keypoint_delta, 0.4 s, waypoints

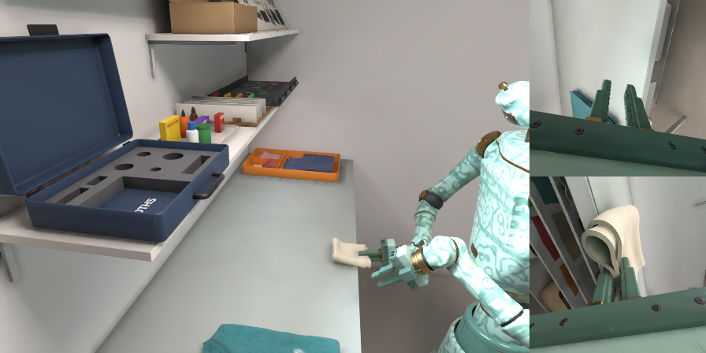R 361 799 1161, -97 17 20, -16 -99 5, 9. L 330 681 872, -70 65 30, 60 76 -26, 20. Base. Camera 1606, 0 38 92, 100 0 0

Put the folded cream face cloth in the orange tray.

R439311514543581490526598493 L500500500 B500500500
